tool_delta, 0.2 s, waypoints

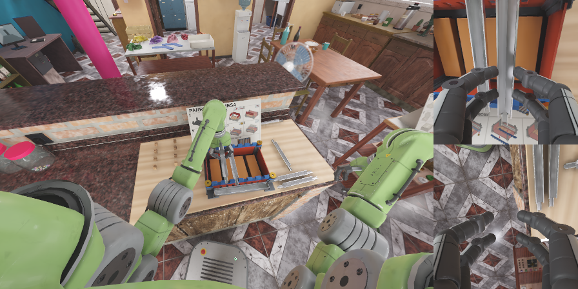R 521 557 244, 0 100 -1, -8 1 100, 31, tips 18 -23 146, 18 24 147, -18 23 146, -18 -23 146. L 25 565 397, 13 99 0, -99 13 -10, 17, tips 19 16 145, 18 -17 146, -18 -17 146, -18 16 146. Base. Camera 1670, 0 78 63, 100 0 0

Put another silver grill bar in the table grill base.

R500500500500500500501t500500500i500500500m500500500r500500500 L502494505500500497485t500475487i500537478m500537478r500463479 B500500500
